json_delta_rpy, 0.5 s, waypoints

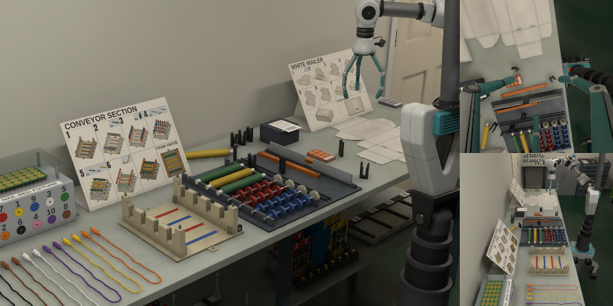R 470 -102 292, 0 0 -100, -84 54 0, 109, tips 0 -60 200, 53 31 200, -53 31 200. Base. Camera -1197 1537 1033, 77 -50 -39, -54 -84 1

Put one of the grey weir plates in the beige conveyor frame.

{"arm": {"position": {"x": -15.0, "y": 49.6, "z": -44.0}, "rotation": {"roll": 0.0, "pitch": 0.1, "yaw": 49.0}, "grip": 0.38, "thumb": {"thumb_x": 0.0, "thumb_y": 22.9, "thumb_z": 0.0}, "index": {"index_x": -19.5, "index_y": -11.4, "index_z": 0.0}, "middle": {"middle_x": 19.5, "middle_y": -11.6, "middle_z": 0.0}}}
